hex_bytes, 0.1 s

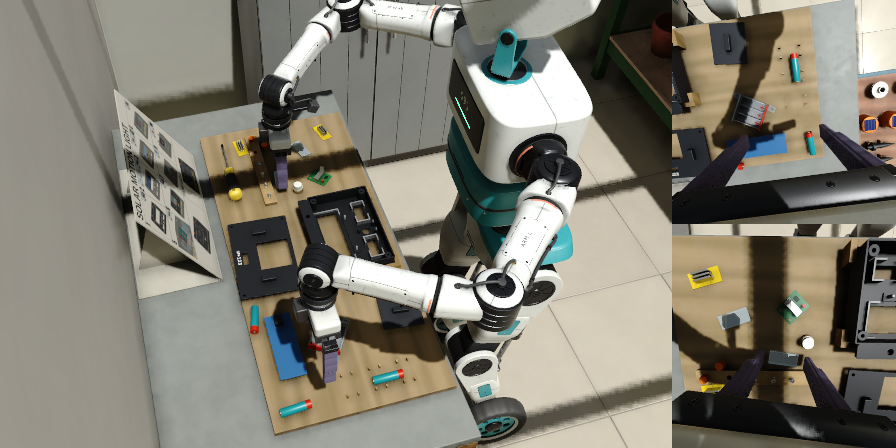R -129 1408 1357, 0 100 0, 15 0 -99, 72. L -26 1328 811, 0 100 0, 28 0 -96, 128. Base. Camera 2312, 0 76 65, 100 0 0

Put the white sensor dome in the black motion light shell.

80080081A80080080070C800800800800800800000800800800
